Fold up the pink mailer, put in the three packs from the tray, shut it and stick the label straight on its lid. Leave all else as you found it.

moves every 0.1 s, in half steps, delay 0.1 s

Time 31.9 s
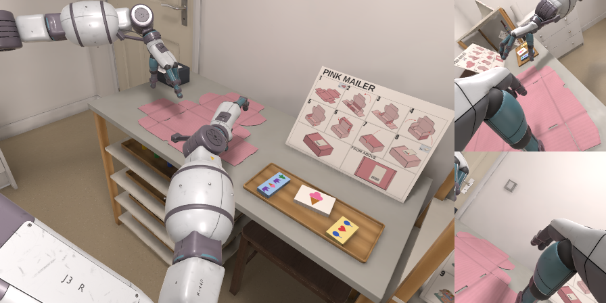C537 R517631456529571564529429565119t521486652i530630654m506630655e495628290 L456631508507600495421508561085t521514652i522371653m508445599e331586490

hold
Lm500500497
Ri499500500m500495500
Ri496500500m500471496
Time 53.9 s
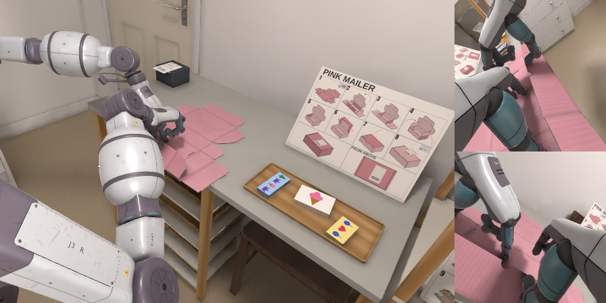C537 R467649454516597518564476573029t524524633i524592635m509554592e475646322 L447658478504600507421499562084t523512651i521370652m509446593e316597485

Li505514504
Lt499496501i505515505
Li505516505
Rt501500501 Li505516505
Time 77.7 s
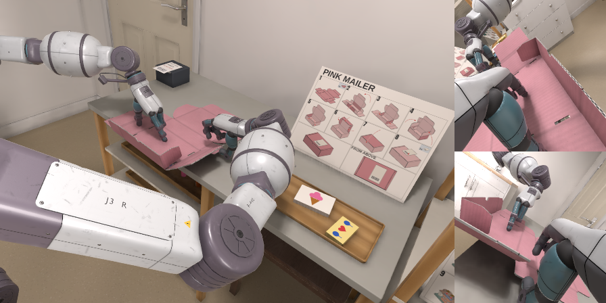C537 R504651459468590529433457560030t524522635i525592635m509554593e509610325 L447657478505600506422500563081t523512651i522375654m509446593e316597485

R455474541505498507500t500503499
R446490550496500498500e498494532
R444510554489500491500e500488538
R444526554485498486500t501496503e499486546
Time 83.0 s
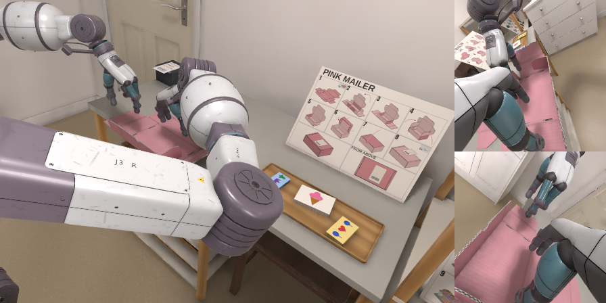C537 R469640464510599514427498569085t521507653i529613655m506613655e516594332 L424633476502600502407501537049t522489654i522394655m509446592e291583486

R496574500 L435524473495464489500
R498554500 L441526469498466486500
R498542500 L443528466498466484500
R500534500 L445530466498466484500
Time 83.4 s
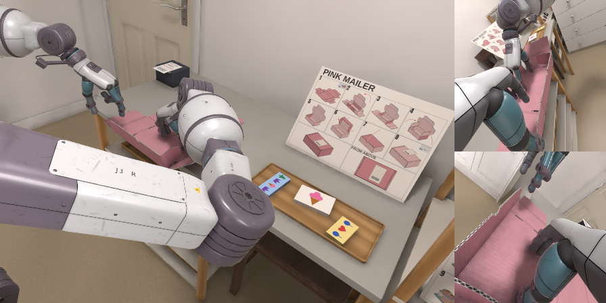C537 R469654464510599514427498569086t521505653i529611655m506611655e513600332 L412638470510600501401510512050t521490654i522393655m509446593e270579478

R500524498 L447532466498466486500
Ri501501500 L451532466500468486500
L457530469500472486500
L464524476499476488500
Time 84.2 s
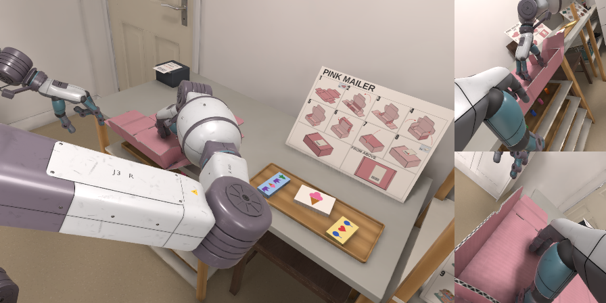C537 R469655464510598514427498569087t520504653i529611654m506611655e512601332 L398645460524597505405525480050t521490654i522393655m509446593e249573465

hold
Rt502500501i502501501
L502504504
L504504504
Rt502500500
Ri501502500
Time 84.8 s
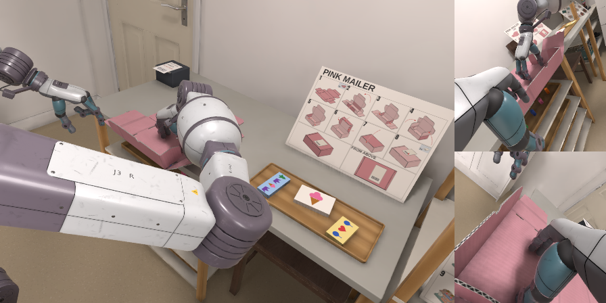C537 R469655464510598514428498569086t521505654i530611655m506611655e512601332 L398645461524597505405525481050t521490654i522393655m509446593e249573465

Rt501503500i500499500m500498500
Rt501508500i500496500m500497500
R500526498 L500520504
R502528500t501506500m499500500 L499546508e506514501
R502528500t501504501i501497500 L500564514e510522501
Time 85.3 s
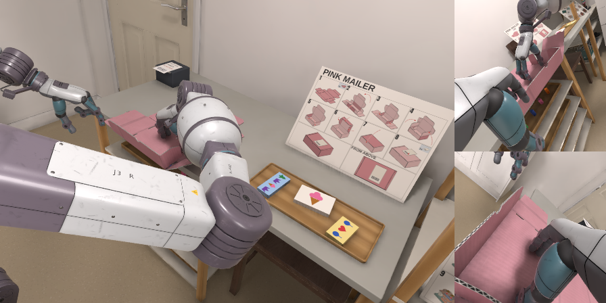C537 R469655464510598514427498569085t520505653i529611655m506609655e512601332 L398646461524597505405525481050t521490654i522393655m509446593e249574465

Rt501503501i501498500 L503562525
Rm500501500 L508546537500502500500
Rt501503500i501499500 L512522552500506500500
Rt501502500i501500500m500501500 L522502559500510502500
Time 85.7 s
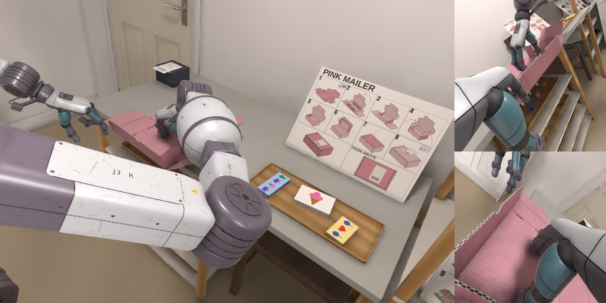C537 R468655464510598514427498569086t520504653i529611654m505610655e512601332 L398658465524597505405525481050t521490654i522393655m509446593e251578465

L532494558500512502500
R502528498 L541492551500512500500
Rm500501500 L547490544500512502500
L555488532499512506500
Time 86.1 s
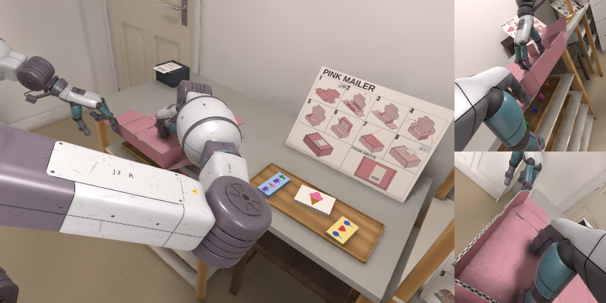C537 R468655464510598514427498569087t520504653i529611654m505610655e512601332 L404657476524597503404524489050t521490654i522394655m509446593e257578470

Rt501501500 L560488521499514512500
L561488509500518518500
L563486499500522522500e586512544
L560488485501526524500i499499499e590510542
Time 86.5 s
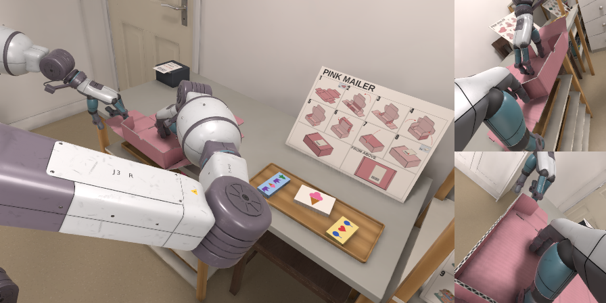C537 R468655464510598514427498569087t520504653i529611654m505611655e512601332 L415655480517599500401517499050t521490654i522394655m509446593e269581477

L557490472502528522500e591510536
L546494463502530516500
L533498455501530510500
Ri501500501 L519504454499526506500i500499500
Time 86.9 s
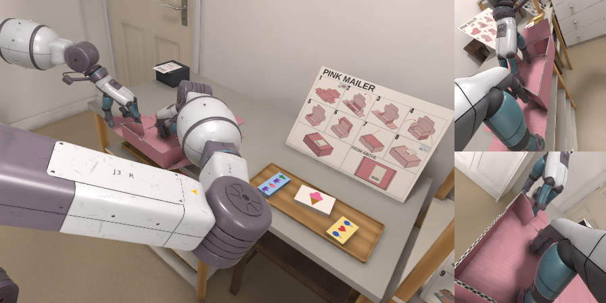C537 R468655464510598514427498569087t520504653i529611654m505611655e512601332 L425652475502600500402502519050t521490654i521394654m509446593e287583484

L509502459500522502500
L501502472500514500500
hold
Li501500501
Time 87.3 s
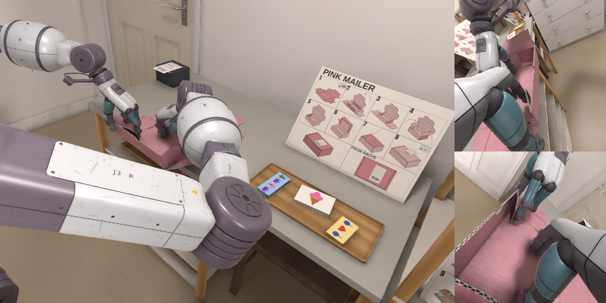C537 R468655464510598514427497569087t520504653i529611655m505611655e512601332 L427652466500600500406500534050t521490654i521393654m509446593e292585485

hold
hold
hold
L502504502
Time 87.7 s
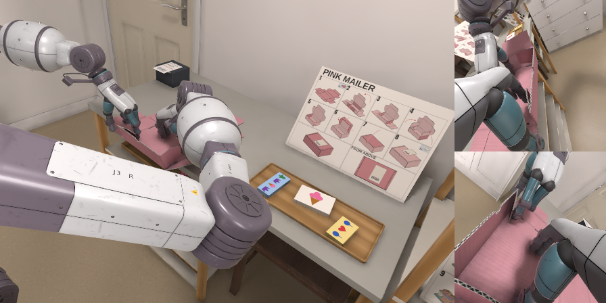C537 R468655464510598514427497569087t520504653i529611655m505611655e512601332 L427652466500600500406500534051t521490654i521393655m509446593e292585485

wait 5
L502502516500494500500i500501500
L502502538500482500500i500501499
L490504557498472498500
L473506561499466494500
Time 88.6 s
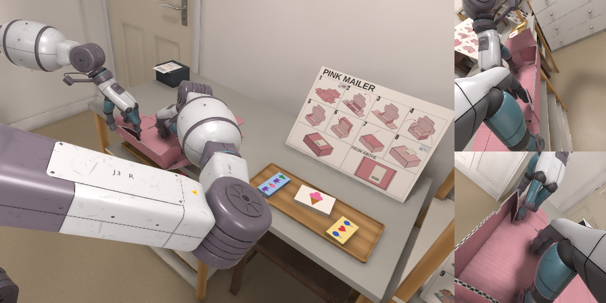C537 R468655464510598514427497569087t520504653i529611655m505611655e512601332 L427652469500600500404500529050t521490654i521394655m509446593e291584485

L460508552497468488500
L458510538498474484500
L469510523500484486500e448484482
L489506511501492492500
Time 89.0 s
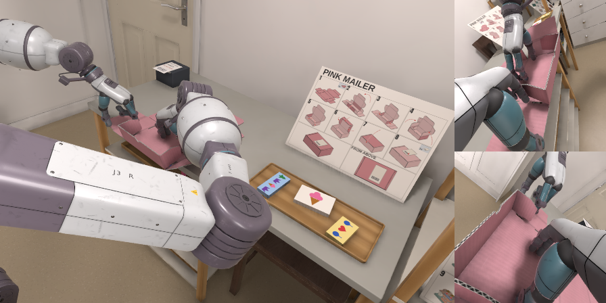C537 R468655464510598514427497569087t520504653i529611655m505611655e512601332 L420653479508600499401508508050t521490654i521394654m509446593e279583481

hold
hold
hold
hold
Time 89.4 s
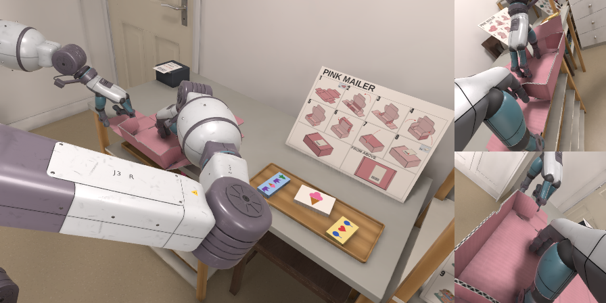C537 R468655464510598514427497569087t520504653i529611655m505611655e512601332 L419653480511599500401511504050t521490654i521394654m509446593e276581480

L483500512497510494500t500499500i500504497
L463496522495518487500t500497498i501508491
L450492533496524481500t501493492i502510486
L450492533496526479500t502490484i502507487
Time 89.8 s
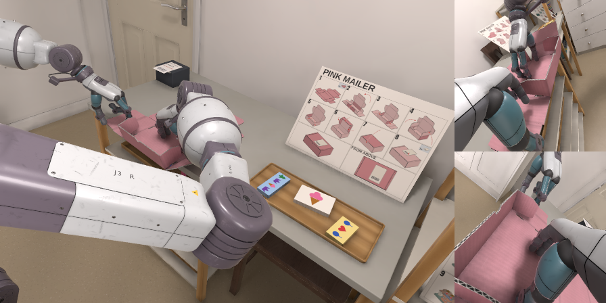C537 R468655464510598514427497569087t520504653i529611655m505611655e512601332 L414652482517599497402517512044t522488652i522401648m509446593e272579479

L448496534494526479500t502490482
L448498534494526479500t501496490i501502495
L456512529492526477500t500499498i500501500e479532475
L467532525491524475500t500497500i500503499m500500498e492552477
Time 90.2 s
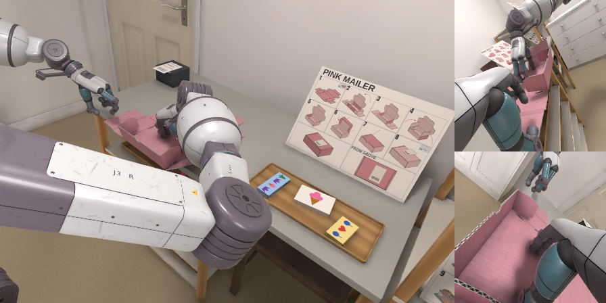C537 R468655464510598514427497569087t520504653i529611655m505611655e512601332 L405651487529595491409530527030t524477635i524407637m509446593e263577474

L484554514491520475500t500499498i500500499m500500501
L499568506490512479500t500499500i500501499m500501500
L522562498492508485500t500496499i500504498m500500497
L540542498495504491500t500500499i500500499m500499500
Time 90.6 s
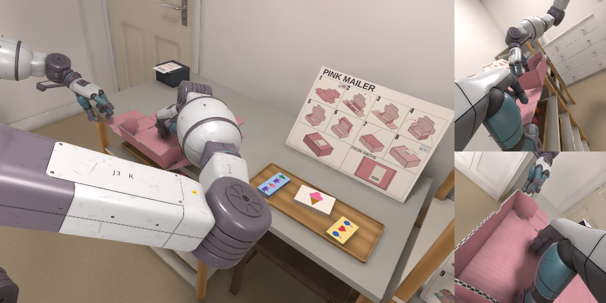C537 R468655464510598514427497569087t520504653i529611655m505611655e512601332 L401661490544587479421549537028t524476635i524409636m509446593e263589470

L552518502498502496500m500500501
L554506502m500500502
L544486503e527502515
L526462501500502500500e510484515
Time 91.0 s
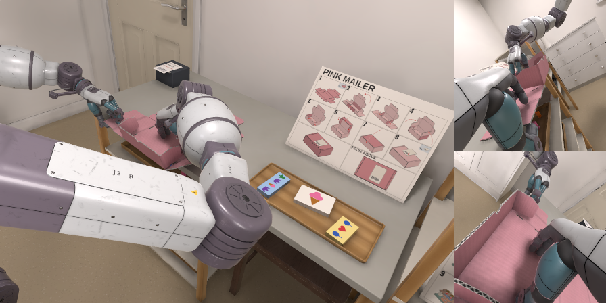C537 R468655464510598514427497569087t520504653i529611655m505611655e512601332 L411664489546586477423552538028t524475634i525408635m509446593e271598470

L514442500500504498500e501476512
L514434498498506498500e501478510
L523426494498508498500e508478515
L534426488498510500500t500500499e518480520
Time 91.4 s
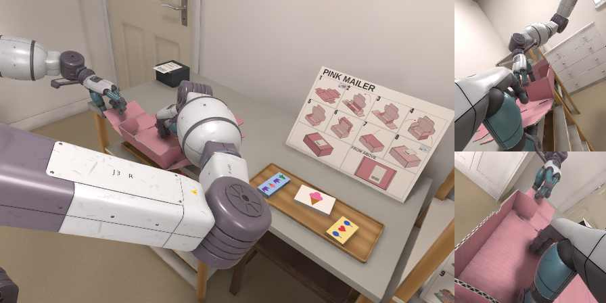C537 R468655464510598514427497569087t520504653i529611655m505611655e512601332 L415651488547585476425553540028t524476634i525408635m509446593e272594473

L546428481500512502500
L557434474502516504500
L562444469504518504500
L566456465504518504500
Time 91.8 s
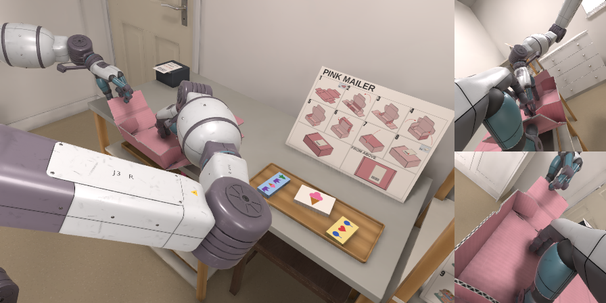C537 R468655464510598514427497569087t520504653i529611655m505611655e512601332 L424636483543586472428551547029t524476633i525408635m509446593e278591478

L566468467503518506500t500499500e569498528
L564476469501516506500e572496526
L547486477502512504500
L523496489
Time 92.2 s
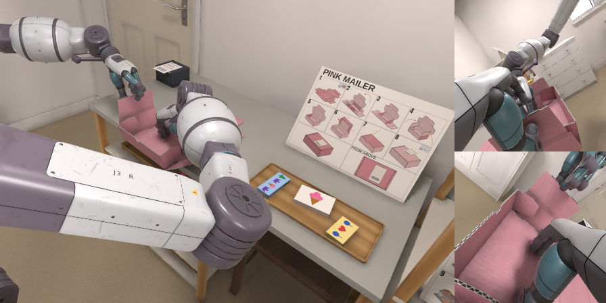C537 R468655464510598514427497569087t520504653i529611655m505611655e512601332 L436630476536588469433547557028t524476633i525408635m509446593e292591483

hold
hold
hold
hold
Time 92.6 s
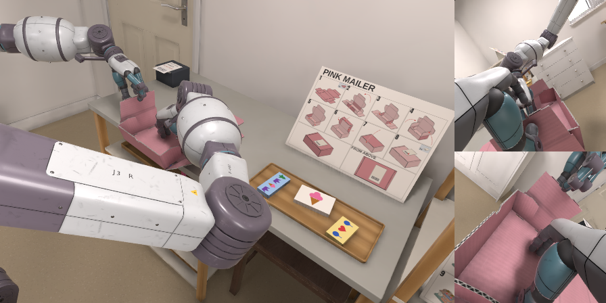C537 R468655464510598514427497569087t520504653i529611655m505611655e512601332 L437629475535588469433547558028t524476633i525408635m509446593e296591484

L504506502
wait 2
L504504504
hold
Lt500501500
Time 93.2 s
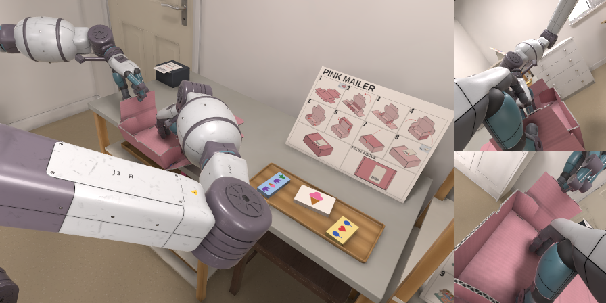C537 R468655464510598514427497569087t520504653i529611655m505611655e512601332 L437629475536588469433547558028t524475633i525408635m509446593e296591484

L492508515
L478514538
L468524557
L467530565e492498499
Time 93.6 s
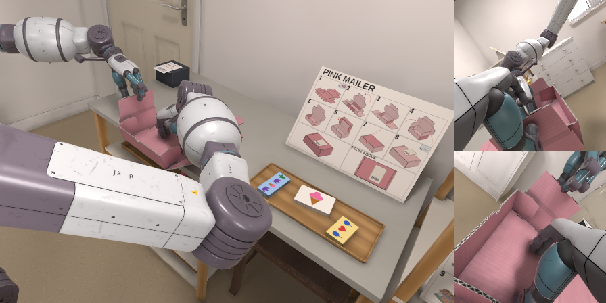C537 R468655464510598514427497569087t520504653i529611655m505611655e512601332 L435630478536588470433547558029t524476633i525408635m509446593e294591483

L475536566502500502500
L483540566504500504500
L495540566505500507500t500499500
L508534569509500511500
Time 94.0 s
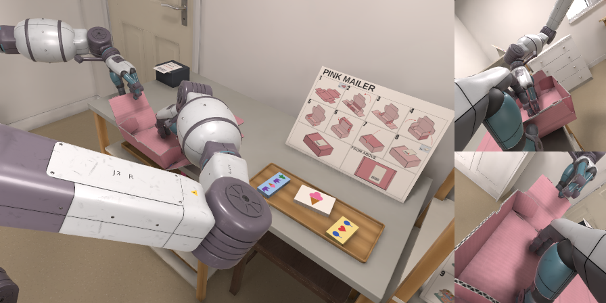C537 R468655464510598514427497569087t520504653i529611655m505611655e512601332 L430636489535589470433546558029t524476633i525408635m509446593e294592483

L524526571512500515500
L539518567514500518500e570480524
L548524558516500520500e576478523
L551536546520500522500e578482519
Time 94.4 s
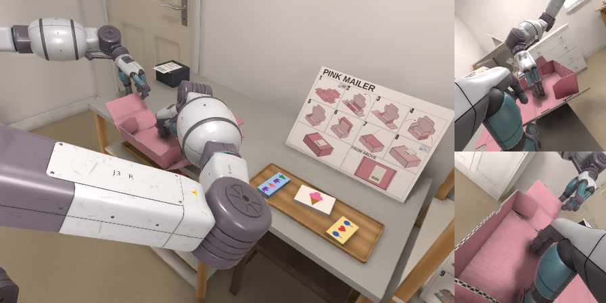C537 R468655464510598514427497569087t520504653i529611655m505611655e512601332 L432643505527593476429536561028t524476633i525408635m509446593e305591486

L551550530520500522500e573490510
L547556515518500518500e562498505
L534544506513500513500e542502501
L516526500e518500502
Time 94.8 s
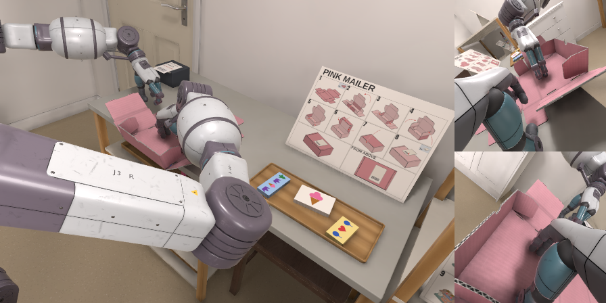C537 R468655464510598514427497569087t520504653i529611655m505611655e512601332 L442651512513598488426518565028t524476633i525408635m509446593e321589489

L506506503
hold
hold
L506514499
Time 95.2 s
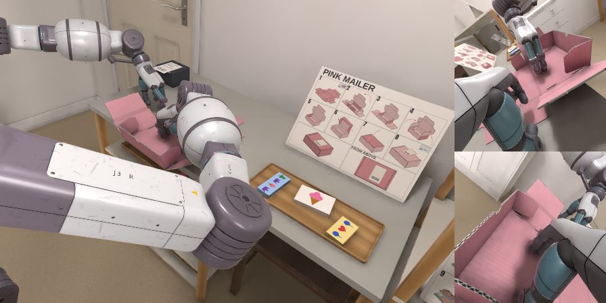C537 R468655464510598514427497569087t520504653i529611655m505611655e512601332 L443654512510599491425514565028t524476633i525408635m509446593e323589489

L511530493
L513540491
L511542495502500500500
L510534497
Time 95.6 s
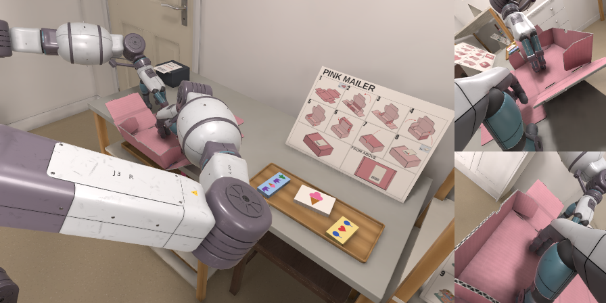C537 R468655464510598514427497569087t520504653i529611655m505611655e512601332 L445658511511599491425514565028t524476633i525408635m509446593e324591488

L511522495
L513510491
L515510490t500501501
L513510491498500500500
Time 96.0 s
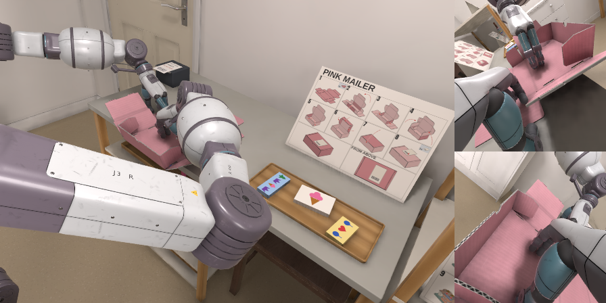C537 R468655464510598515427497569087t520504653i529611655m505611655e512601332 L447662509511599492425513565028t524475633i525408635m509446593e326593487

hold
hold
L504510498
L504504500493500493500
L502496500489500489500
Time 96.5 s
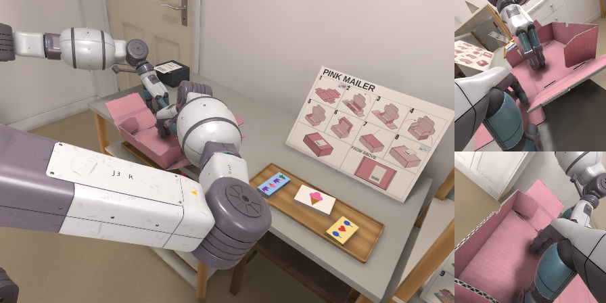C537 R468655464510598515427497569087t520504653i529611655m505611655e512602332 L448661508510599492425513565029t524476633i525408635m509446593e327593487

L502488502484500482500e487514492
L502482502482500480500t500499500
L504474500479500475500
L506470499477500475500
